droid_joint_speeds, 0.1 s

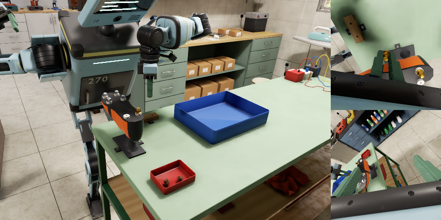R joints 150 114 -28 137 -53 100 59, 202 -403 1181, 86 8 -51, -16 -90 -40, 110. L joints 150 18 -99 97 -64 87 138, 467 36 990, -1 0 -100, 88 -47 -1, 13. Torso joints 323. Base. Camera 1220 -382 1354, -75 49 -45, 53 85 4

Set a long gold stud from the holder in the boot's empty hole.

[0.00, 0.00, 0.00, 0.00, 0.00, 0.00, 0.00, 0.00, -0.04, -0.59, 0.06, -1.07, 0.05, 0.27, -0.40, 1.00, 0.000, 0.000, 0.000, 0.00]
